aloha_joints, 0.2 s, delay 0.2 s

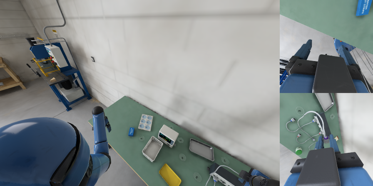R joints 26 -1 141 0 -110 -93, 417 -382 1174, 45 -22 -87, 80 -34 50, 24. L joints 44 13 100 0 -113 -44, 386 511 1032, 0 0 -100, 0 -100 0, 94. Torso joints 845. Base. Camera 108 37 1784, 71 34 -62, 43 -90 0
[0.769, 0.231, 1.745, 0.000, -1.976, -0.769, 1.00, 0.459, -0.009, 2.462, 0.001, -1.927, -1.616, 0.25, 0.845, 0.000, 0.000, 0.000]

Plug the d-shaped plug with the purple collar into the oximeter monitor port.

[0.770, 0.232, 1.743, 0.000, -1.975, -0.770, 1.00, 0.275, -0.075, 2.453, -0.115, -1.877, -1.676, 0.01, 0.845, 0.000, 0.000, 0.000]
